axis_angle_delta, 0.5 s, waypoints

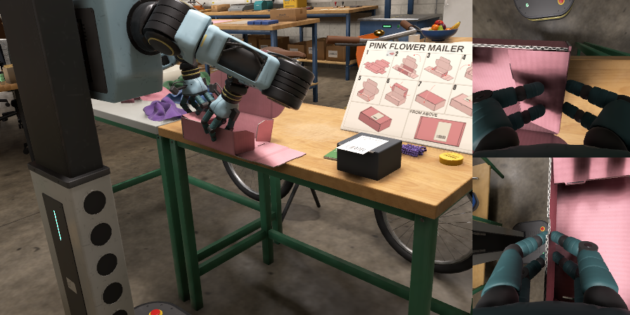R 340 -35 869, -14 51 -85, 98 -5 -19, 0, tips 18 -7 130, 19 6 130, -19 7 130, -19 -5 130. L 417 102 882, 5 -11 -99, 8 99 -11, 24, tips 19 24 110, 19 -16 103, -19 -16 105, -19 22 109. Base. Camera -555 -1031 1282, 66 67 -35, 69 -72 -7

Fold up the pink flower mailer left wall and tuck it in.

right position: 0.0 0.0 0.0; rotation: -0.62 0.79 0.00 0.8; thumb: 0.0 1.8 -1.0; index: 0.0 -2.4 -1.5; middle: 0.0 -2.9 -2.1; ring: 0.0 2.8 -1.8
left position: 0.0 0.0 0.0; rotation: 0.51 -0.79 -0.33 0.8; gripper: 0.0; thumb: 0.0 -1.3 -0.6; index: 0.0 1.2 -0.3; middle: 0.0 0.8 -0.1; ring: 0.0 -1.6 -0.7
base: 0.0 0.0 0.0
